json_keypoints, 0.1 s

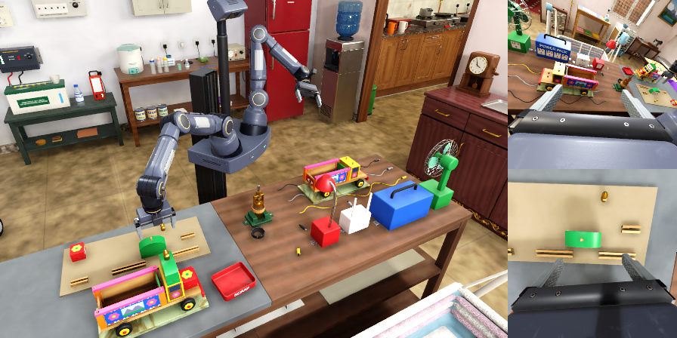R 158 -770 148, -16 10 -98, 53 85 0, 110. L 368 191 358, 54 -74 -40, -68 -66 31, 110. Base. Camera 923 -1414 995, -41 74 -53, 88 48 0
{"right": {"points": [177.1, -782.6, 265.5, 123.9, -825.2, 147.4, 192.9, -715.4, 147.8]}, "left": {"points": [303.5, 279.6, 406.2, 324.1, 147.6, 378.4, 412.5, 233.9, 338.0]}, "base": [0.0, 0.0, 0.000]}

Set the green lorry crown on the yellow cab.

{"right": {"points": [148.3, -787.7, 243.0, 91.3, -824.8, 124.8, 173.1, -724.1, 124.9]}, "left": {"points": [303.6, 280.2, 405.7, 324.3, 148.1, 378.2, 412.6, 234.4, 337.5]}}
